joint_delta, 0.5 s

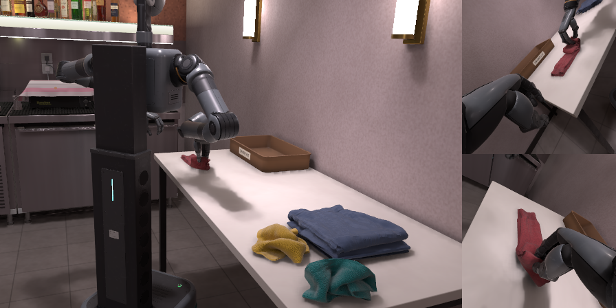R joints -33 48 -46 140 -21 -55 47, 281 -139 851, 0 0 -100, 96 26 0, 2, tips 16 38 122, 24 57 125, 6 58 124, -13 52 121. L joints 15 81 -38 117 115 -40 -62, 453 228 904, 6 -19 -98, -28 94 -20, 28, tips 17 -25 124, 26 -69 125, 6 -69 124, -15 -69 121. Torso joints 726. Base. Camera -1387 -1015 1367, 89 38 -25, 40 -91 4

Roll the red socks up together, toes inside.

R333402575380188764665498t503512496i499491497m500497499r500501500 L503498498499497499503501t500500500i500500500m500500500r500500500 B500500500
